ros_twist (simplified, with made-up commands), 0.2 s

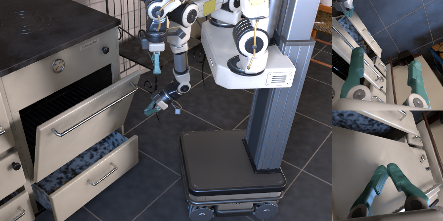R 390 -3 532, 74 7 -67, -9 100 0, 0. L 370 195 881, 0 0 -100, 0 100 0, 72. Camera 448 1291 1525, -8 -79 -61, -100 9 2

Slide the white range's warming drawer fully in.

right_twist: {linear: {x: 0.000, y: -0.002, z: -0.090}, angular: {x: 0.00, y: 0.00, z: 0.00}}
right_gripper: {position: 0.000}
left_twist: {linear: {x: -0.001, y: -0.001, z: -0.091}, angular: {x: 0.00, y: 0.00, z: 0.00}}
left_gripper: {position: 0.072}
